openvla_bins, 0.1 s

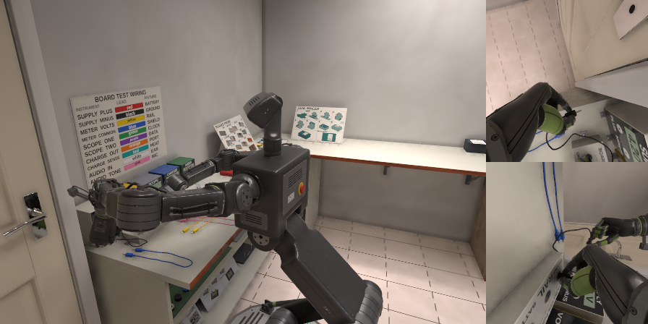R -411 252 1199, -73 61 30, -13 31 -94, 0, tips 15 37 123, 16 57 126, 6 45 63, -11 43 56, -22 42 51. L -468 258 1040, -13 45 88, 17 -87 46, 1, tips 17 -35 124, 17 -57 126, 7 -45 62, -10 -43 56, -22 -42 51. Base. Camera 665, -2 -95 -32

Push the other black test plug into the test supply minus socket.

128 128 128 128 128 128 0 128 128 128 128 128 128 128 128 128 128 128 128 128 128 128 128 128 128 128 128 128 0 128 128 128 128 128 128 128 128 128 128 128 128 128 128 128 128 128 128
